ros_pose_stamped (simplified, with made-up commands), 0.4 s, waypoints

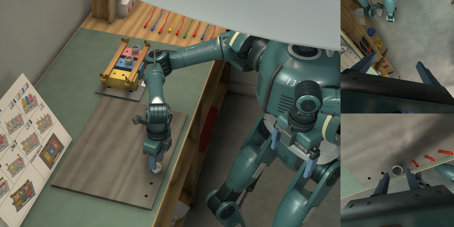R 474 -135 66, -1 0 -100, -86 -51 1, 44. L 323 263 345, 0 0 -100, 0 100 0, 110. Base. Camera 1153 849 1336, -44 -60 -66, -82 57 4
right_pose: {position: {x: 0.4741, y: -0.1350, z: 0.0663}, orientation: {x: 0.868, y: -0.497, z: -0.001, w: 0.003}}
right_gripper: {position: 0.0437}
left_pose: {position: {x: 0.3232, y: 0.2626, z: 0.3450}, orientation: {x: 0.000, y: 1.000, z: 0.000, w: 0.000}}
left_gripper: {position: 0.1100}
base: {forward: 0.0000, left: 0.0000, turn_left: 0.000}

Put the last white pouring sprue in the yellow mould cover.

right_pose: {position: {x: 0.4738, y: -0.1360, z: 0.0601}, orientation: {x: 0.868, y: -0.496, z: 0.000, w: -0.001}}
left_pose: {position: {x: 0.3233, y: 0.2628, z: 0.3450}, orientation: {x: 0.000, y: 1.000, z: 0.000, w: 0.000}}
base: {forward: -0.0001, left: 0.0000, turn_left: 0.000}
